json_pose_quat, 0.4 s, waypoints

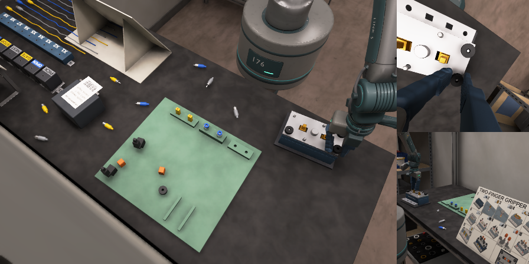R 444 360 85, -2 13 -99, -14 98 13, 23. Base. Camera 948 195 810, -41 -27 -87, -53 85 -1
{"arm": {"position": [0.444, 0.360, 0.085], "rotation": [0.006, 0.073, -0.995, -0.067], "gripper": 0.023}, "base": [0.000, 0.000, 0.000]}

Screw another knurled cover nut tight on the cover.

{"arm": {"position": [0.453, 0.358, 0.084], "rotation": [-0.024, -0.372, -0.925, -0.067], "gripper": 0.000}}
